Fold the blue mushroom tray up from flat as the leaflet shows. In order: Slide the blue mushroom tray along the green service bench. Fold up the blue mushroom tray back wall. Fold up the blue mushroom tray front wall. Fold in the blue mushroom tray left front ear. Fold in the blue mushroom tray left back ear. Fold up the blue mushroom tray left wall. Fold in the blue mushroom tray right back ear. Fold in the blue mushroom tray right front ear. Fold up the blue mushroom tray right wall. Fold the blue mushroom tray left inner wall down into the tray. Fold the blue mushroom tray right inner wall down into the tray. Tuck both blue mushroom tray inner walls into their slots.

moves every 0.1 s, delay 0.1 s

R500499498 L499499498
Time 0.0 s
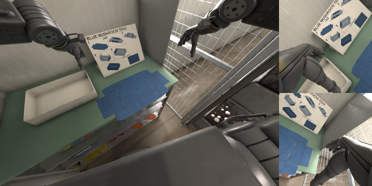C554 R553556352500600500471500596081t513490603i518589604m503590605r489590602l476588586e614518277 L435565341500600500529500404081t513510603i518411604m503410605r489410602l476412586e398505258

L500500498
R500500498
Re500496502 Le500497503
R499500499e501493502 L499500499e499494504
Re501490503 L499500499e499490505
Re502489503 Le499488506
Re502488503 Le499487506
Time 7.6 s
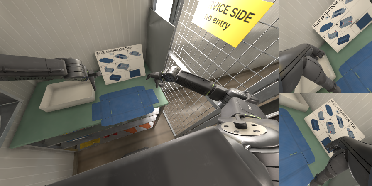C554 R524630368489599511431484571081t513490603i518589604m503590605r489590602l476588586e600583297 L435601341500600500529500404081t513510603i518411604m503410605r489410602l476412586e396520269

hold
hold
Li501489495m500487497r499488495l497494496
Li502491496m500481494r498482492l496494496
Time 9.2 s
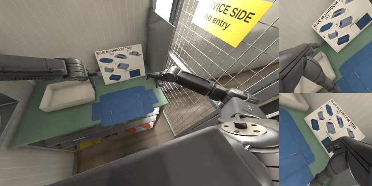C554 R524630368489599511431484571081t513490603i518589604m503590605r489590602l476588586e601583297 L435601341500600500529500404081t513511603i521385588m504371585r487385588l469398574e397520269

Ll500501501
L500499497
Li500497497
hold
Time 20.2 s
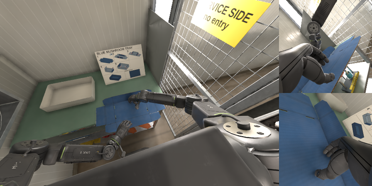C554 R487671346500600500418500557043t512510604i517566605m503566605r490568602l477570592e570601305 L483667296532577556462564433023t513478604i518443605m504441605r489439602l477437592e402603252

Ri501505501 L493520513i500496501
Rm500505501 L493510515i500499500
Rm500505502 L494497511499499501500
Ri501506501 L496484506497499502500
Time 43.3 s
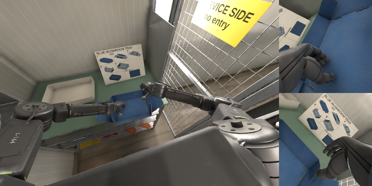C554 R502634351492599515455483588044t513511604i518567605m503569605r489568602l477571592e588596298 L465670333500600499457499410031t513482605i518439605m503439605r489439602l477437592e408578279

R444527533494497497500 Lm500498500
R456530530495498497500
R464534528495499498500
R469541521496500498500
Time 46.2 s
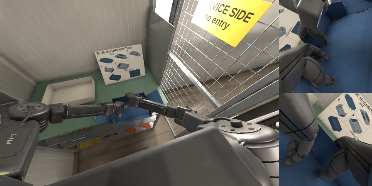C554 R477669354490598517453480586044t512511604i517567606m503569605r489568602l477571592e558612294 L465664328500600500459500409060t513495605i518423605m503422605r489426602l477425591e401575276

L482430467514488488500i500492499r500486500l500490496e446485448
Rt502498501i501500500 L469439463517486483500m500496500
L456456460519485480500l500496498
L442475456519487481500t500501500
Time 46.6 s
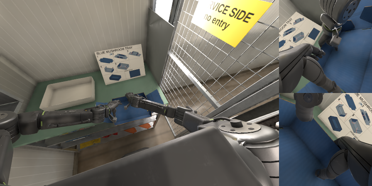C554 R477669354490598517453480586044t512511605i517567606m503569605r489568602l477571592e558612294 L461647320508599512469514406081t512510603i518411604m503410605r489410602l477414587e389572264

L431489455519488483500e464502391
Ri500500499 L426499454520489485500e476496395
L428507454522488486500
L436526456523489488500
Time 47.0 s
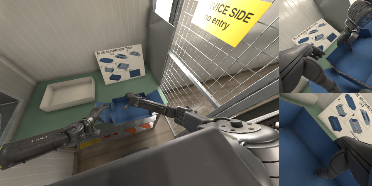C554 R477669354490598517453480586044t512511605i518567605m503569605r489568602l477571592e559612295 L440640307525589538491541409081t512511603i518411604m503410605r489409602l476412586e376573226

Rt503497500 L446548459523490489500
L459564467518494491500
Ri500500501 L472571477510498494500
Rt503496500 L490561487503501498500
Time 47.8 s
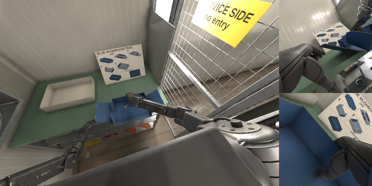C554 R477669354490598518453480586045t512511604i518568606m503569605r489568602l477571592e559612294 L424666295530574560506562422081t512511603i518411604m503410605r489409602l476412586e382588221

Ri499499500 L548454510
Rt504497501 L552459512500500500500
L553469513
Rt505496501 L552480513
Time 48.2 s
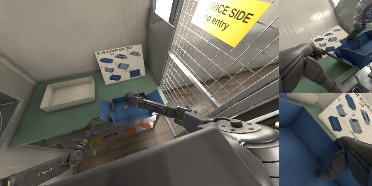C554 R477669354491598518453480586045t512511604i517568606m503569605r489568602l477571592e558612295 L436655297529574560506561421081t512511603i518411604m503410605r489409602l476412586e381586220

L550489512i500499500e514523519
Ri501499500 L547497511e518525521
L544504509
L535511512i501499500
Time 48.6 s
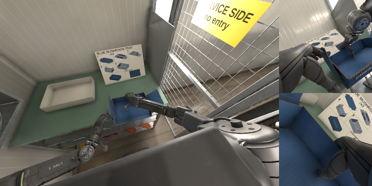C554 R477669354491598518453480586045t512511605i517568606m503569605r489568602l477571592e558612295 L454650301529574560506562421081t512511603i517411604m503410605r489409602l476412586e387595227

Rt505496500 L524517516499500500500
L511516524496500501500i502499500
L502512532493499501500i502500500
Ri500499499 L497508537491499502500
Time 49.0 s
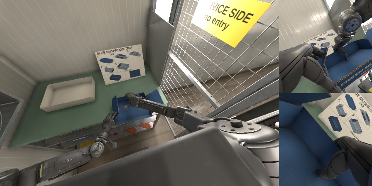C554 R477669354491598518453480586045t512511604i518568605m503569605r489568602l477571592e558612295 L461654307529575559506560421081t512511603i517409603m503410605r489409602l476412586e392600232

R501508499 L495505537489498502500i502502501e503497527
Rt506496501 L498505531486497504500e503495530
L504504523484497508500
Rt506495501 L509506515480498513500t500498501i500501500
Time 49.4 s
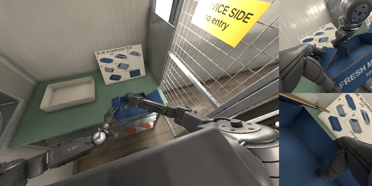C554 R477669354491598518453480586044t512511604i518568605m503569605r489568602l477571592e558612295 L460656316527581552507553415081t513512603i519410604m503410605r489409602l476412586e392599238

Ri500500501 L511510511477500517500m500501500
L511513508476502518500t501494502i499501500
L509515506477503516500i499500500
L506512504482503511500t501494502r500501500
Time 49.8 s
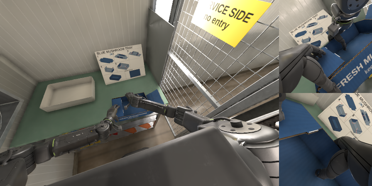C554 R477669354491598518453480586045t512511604i518569605m503569605r489568602l477571592e558612295 L462659319513593534502534406081t512513602i519411604m503409605r489409602l476412586e395597249

Rt506494500i500498500 Lm501503501
Lt501495502m500502501
Lt501494502r500505501
hold
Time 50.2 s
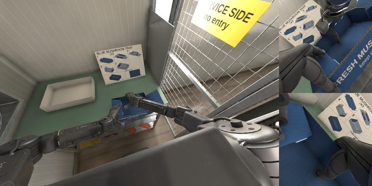C554 R477669354491598518453480586045t512511604i518568605m503569605r489568602l477571592e558612295 L463661320505598520497520402081t512513602i518411604m504410605r489407601l476412586e397596255

Lt502492502m500502500r501506502
Lt502494502i500503501m500503500r501507502l500501500
L498502494497507502500t501498501i500511501m500507500r500511501l500505503e494491503
Rt507494501 L496501484494518504500i500515501m500512500r500515501l500508504e485480502
L492500479492529506500t500499501i500513500m500512500r499515501e478468503
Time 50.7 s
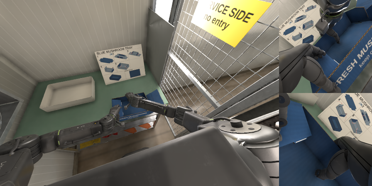C554 R477669354490598518453480586045t513511604i518568605m503569605r489568602l477571592e558612295 L463661319504598519493519402081t513512603i518419606m503413605r490410601l476415587e396594256

L488499480492536505500i500511500m500512500r499515501l500507503e476461505
L486499485493540504500i500511500m500512500r499515501l500508502e479456511
Rt505494501 L486499490493541502500i500505500m500512500r500514501l500510502e485451520
L485500498494541502500t500498501i500502500r500513501l500508501e496447533
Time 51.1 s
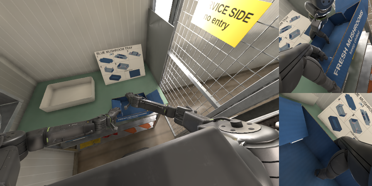C554 R477669354491598518453480586044t513511604i518567605m503569605r489568602l477571592e558612294 L460661313504599511456511411068t513511603i518434605m504427605r490422602l477425591e389581258

L485501508495541502500t500476504i499511498m500506499r500512500l500507500
Ri499500500 L484504518496541503500t500480504i499510499m500503499r500502500l500506500
Rt505493500 L483507526497542504500t500492502i500504500m500499500r500501500
L483511533497537505500t500502499i500499500m500499500r500501500l500504500
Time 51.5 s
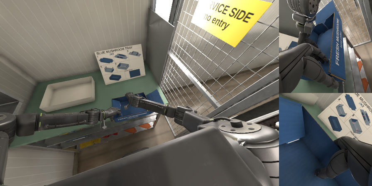C554 R477669354491598518453480586044t513511605i517568605m503569605r489568602l477571592e558612295 L457661315505600504421507439043t513493607i517442605m504433604r490431602l476435592e394565274

Rt505493500i501500500 L484516537497529505500r500501500e551487545
L487519530497519505500
L489521518497512506500i500503500m500501500r500501500
Rt504493500 L493520506498506506500t500499500i500504500
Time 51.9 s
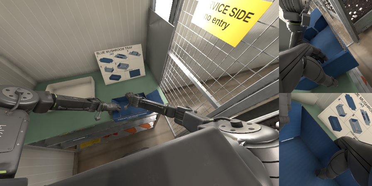C554 R477669354490598517453480586045t513511605i518568605m503569605r489568602l477571592e558612294 L453666325502600500406502465048t513496606i518438605m504432605r490431602l476438592e408562285

L497518501499503505500t500499500l500501500
L500513500t500498500i499504500m500501500r500501500
L500509499500500503500t500497500i499506499m500501500r500501500
L499506499t500497500m500501500r500501500
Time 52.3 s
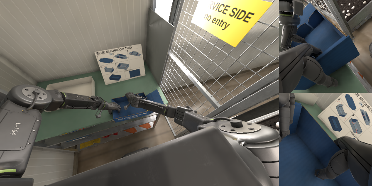C554 R477669354490598518453480586045t513511604i518568605m503569605r489568602l477571592e558612294 L453670326497600499405497469046t513495606i518438605m504434605r490432602l476439592e411564286

Lt500497500i500506499m500502500r500501500l500501500
Lr500501500
Rt503493500 Lt500498500i500506500r500501500
Rt503491500i499501500m500501500r500502500l500501500 Lr500501500l501501500
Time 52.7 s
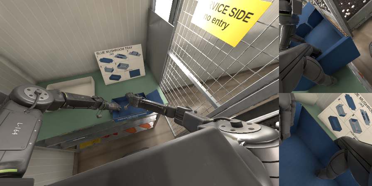C554 R477669354490598518453480586045t513511604i518568605m503569605r489568602l477571592e558612294 L453670326497600499405496469042t513492606i518440604m504435604r490434602l476439592e411564287

R498499503499500499500t503488500i499504500m500503500r500504500l500503500 Lt500502499i500504500
R495487509497499498500i500504500 Li500505500r500501500l500502500
R498467511495500497500t503488500i500504500e502483521 Lt500502500
R504445510493502496500t500496500i500501500e510477525 Lr500501500l500501500
R522435505494505497500t497505500i500499500e526476521
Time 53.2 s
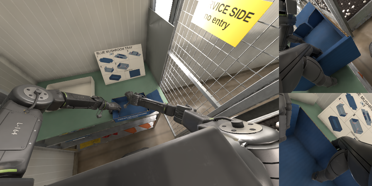C554 R477664356492599514452484586059t516500604i517573605m503571605r489572602l477574592e559609299 L453670326497600499405497469043t513494605i519440605m504436604r490434602l477441592e411564286

R527446501495505498500t497507500 Lr500501500
R523467499
R512485499499502499500t499503500 Lr500501500
hold
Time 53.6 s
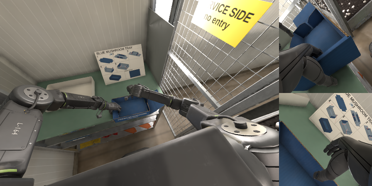C554 R483649357495599510456489589053t513506604i517572605m503571605r489572602l477574592e566604302 L453670326497600499405497469043t513494606i518440605m504436605r490435602l477441592e411565286

L496506498500500501500r500501500
hold
Lr500501500
hold
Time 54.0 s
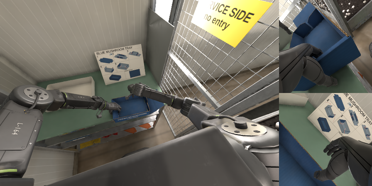C554 R484648357495599510457489589052t513507604i517572605m503571605r489572602l477574592e566604302 L453670326497600499405497469043t513494606i518440605m504436605r490436602l477441592e411565286

L499500499500500500500r500501500
hold
Lr500501500
Lt500499500m500501501
Lm500501500r500501500
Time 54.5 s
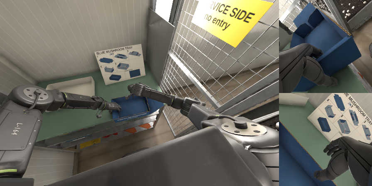C554 R484648356496599510457489589052t513507604i517572605m503571605r489572602l477574592e567604301 L454670326498600498405497469042t513494606i518442605m504436605r490437602l477441592e412564286

Ll500501500
R517493495500501500500 L500502498t500498500i499504500m500501500r500501500
R550480488501503500500 L498504496500500502500
R579472481501505499500 L497505495m500501500r499501500l500501500
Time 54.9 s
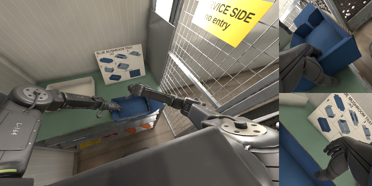C554 R485648356495599510457489589052t513507604i517572605m503571605r489572602l477574592e567604301 L453670326498600499405497469041t513493606i518443605m504437605r490438602l477442592e412564286

R591473475501505499500 L497506495500499503500i500504499
R591479473501504499500e582461472 Li500505499r500501500
R586484474502504498500e578453469 Lr500501500
R584488476502504498500 L497506496500500501500r500501500
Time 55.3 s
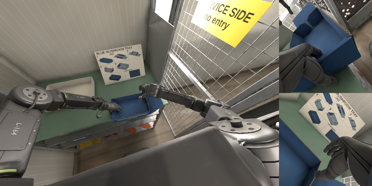C554 R513640350496599512462488592052t513507604i517572605m503571605r489572602l477574592e596593292 L452670326496600499405496468040t512492606i517442605m504438605r489439602l477443592e410564286

R582492480503505497500 Lr500501500
R577504485504507497500
R569526490505508496500 Lr500502500
R556548495505507496500
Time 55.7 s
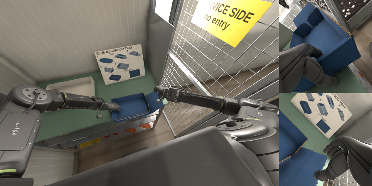C554 R536638344499599515466485593052t513507604i517572605m503571605r489572602l477574592e611580284 L452670326497600499405496468040t512492606i517442605m504438605r489440602l477443592e410564286

R541563500 Lt500499499i500506499m500501500l500501500
R522561500
R500547497 Lt500498499i500507499m500502500l500502500
R481520493500501499500e487524501 Lt500495499i500509499m500505500r500502499l500505500
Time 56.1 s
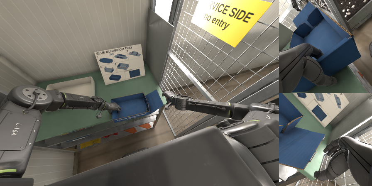C554 R551654344503598519471482594052t513507604i517572605m503571605r489572602l477574592e613580278 L452670326497600499405496468038t512491605i517443605m504438605r489440603l477443592e410564286

R468487491500502499500 Li500510499l500505500
R460463490500498500500 Lt500496500i500510499m500505500
R456453489500486501500 Lt500497500i500510499l500501500
R455457490499474502500 Ll500502500
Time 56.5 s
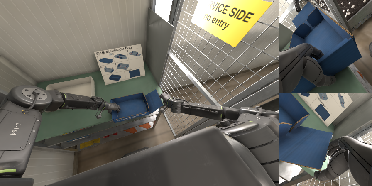C554 R542653342503598519471482594052t513507604i517572605m503571605r489572602l477574592e610585280 L452670326497600499405497469031t512488604i517445605m504443605r489442602l477447592e410564286

R457468492497465505500
R459479494496461506500 Li500508498
R462488497495460506500 Lt500500501i500507499m500501500l500502499
R465493498495460503500 Lt500501501i500506499r500499500
